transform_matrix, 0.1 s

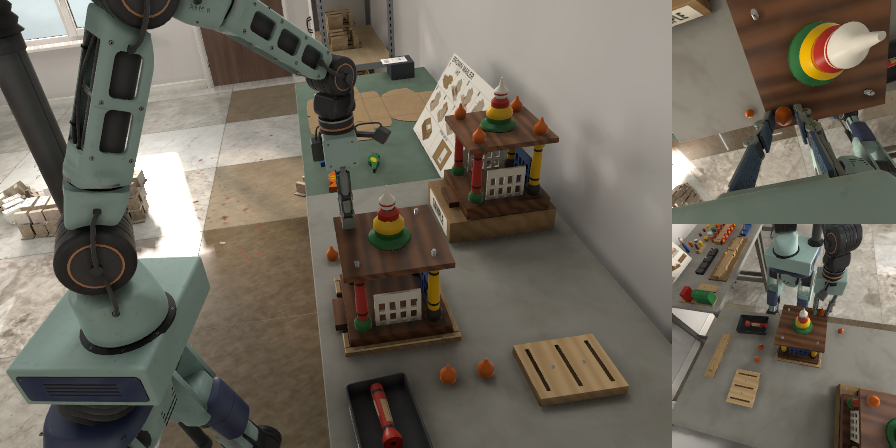R 362 295 212, 1 0 -100, 19 -98 0, 36. Base. Camera 471 -565 765, -13 82 -55, 99 9 -10
matrix: 0.983 0.185 0.006 0.362 0.185 -0.983 0.002 0.295 0.006 0.000 -1.000 0.212; gripper: 0.036
base: 0.000 0.000 0.000

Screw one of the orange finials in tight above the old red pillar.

matrix: 0.846 0.533 0.005 0.361 0.533 -0.846 0.003 0.295 0.006 0.000 -1.000 0.212; gripper: 0.023
